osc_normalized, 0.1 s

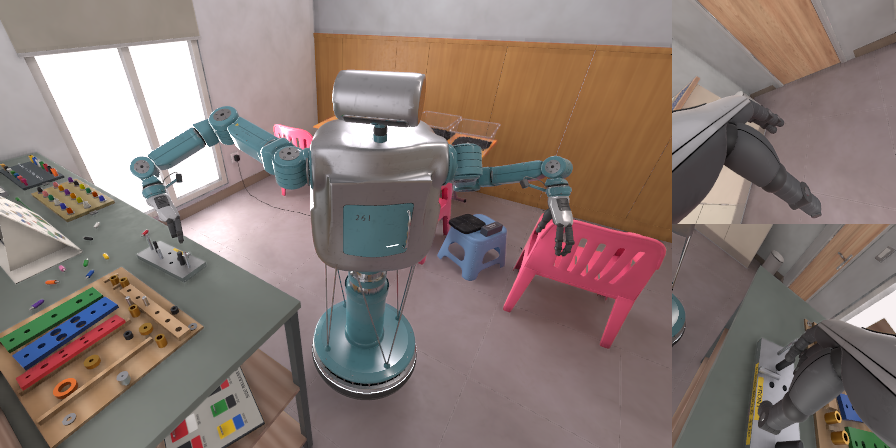R 103 -609 76, 5 3 -100, 83 56 6, 40, tips 15 7 120, 15 82 116, 6 43 74. L 145 540 51, 0 0 -100, -100 0 0, 96, tips 15 12 123, 21 -106 124, 4 -106 125. Base. Camera 951 -137 676, -83 2 -56, 3 100 -1

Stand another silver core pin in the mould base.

[0.025, 0.030, -0.002, -0.011, 0.015, 0.105, 0.43, -0.001, 0.013, -0.003, 0.001, -0.019, -0.001, 0.000, 0.000, 0.000, 0.000, 0.000, 0.000, 0.000, 0.000, 0.000, -1.00, 0.000, 0.000, 0.000, 0.000, 0.000, 0.000, 0.000, 0.000, 0.000, 0.000, 0.000, 0.000]
